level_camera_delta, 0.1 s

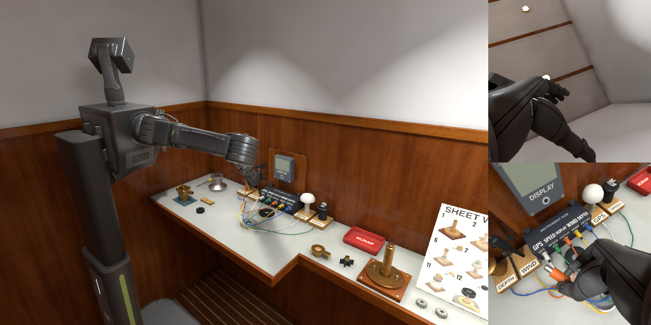R 11 540 1173, -31 69 65, 87 49 -10, 4, tips 15 28 105, 13 50 105, 5 38 53, -8 36 47, -18 35 43. L -448 243 1354, -6 -70 72, -57 61 55, 81, tips 13 10 103, 18 -89 104, 3 -90 105, -11 -90 102, -24 -88 86. Base. Camera 731, -1 35 94, 100 3 0

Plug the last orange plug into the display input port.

R517500505494522503496t500509497i501491497m500500501r500499500l500500500 L500500500 B500500500
